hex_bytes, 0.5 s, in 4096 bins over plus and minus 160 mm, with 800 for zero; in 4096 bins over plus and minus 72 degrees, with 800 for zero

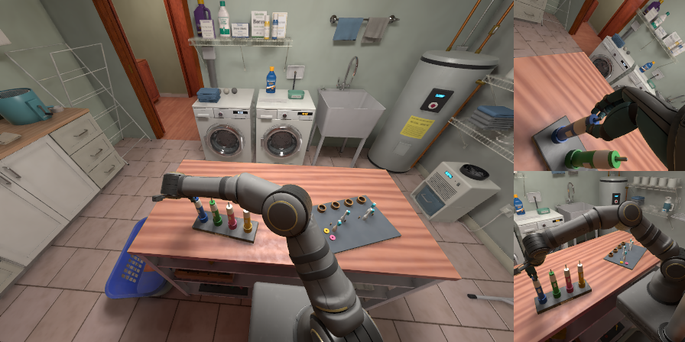R -242 537 419, 0 100 0, -6 0 100, 16, tips 13 25 105, 20 53 105, 5 54 105. Base. Camera 723, 0 68 73, 100 0 0

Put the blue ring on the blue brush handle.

800800800800800800FB48007EC802800800800800800800800800800
